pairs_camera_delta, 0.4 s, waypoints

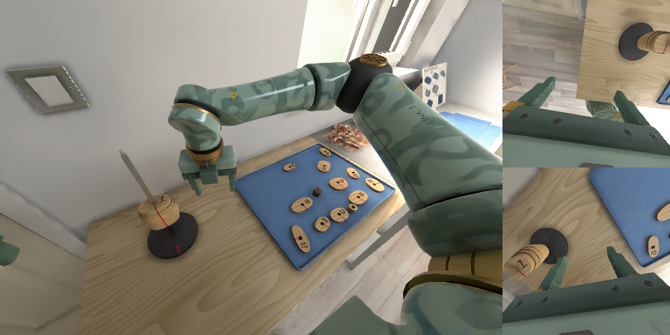R -92 53 428, -2 66 75, 99 -11 13, 74. L -364 128 190, 0 74 67, 88 -32 35, 110. Base. Head -28 42. Camera 520, 0 -74 -67

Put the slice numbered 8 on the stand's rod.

R: position x=+87 y=-36 z=+77 rotation rx=-6.1 ry=+19.3 rz=+17.1 | L: position x=+0 y=+0 z=+0 rotation rx=+0.0 ry=-0.1 rz=+0.1 | base forward=+0 left=+0 turn_left=+0.0
